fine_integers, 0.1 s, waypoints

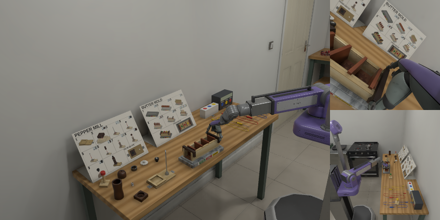R 531 465 957, 3 4 -100, 99 -12 2, 59, tips 22 -5 121, 21 109 117, 6 30 89, -8 31 78, -18 32 71. Base. Camera -353 1833 1865, 63 -66 -40, -74 -67 -5
53135,46488,95700,-23452,-20746,-664,5900,2177,-465,12133,2089,10898,11679,551,2971,8874,-826,3123,7783,-1842,3181,7058,0,0,0

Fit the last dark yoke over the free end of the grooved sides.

53161,46532,95500,-23635,-20916,-229,4440,2441,-531,12058,2124,10836,11686,551,3005,8934,-830,3105,7738,-1808,3203,7102,2,10,-1
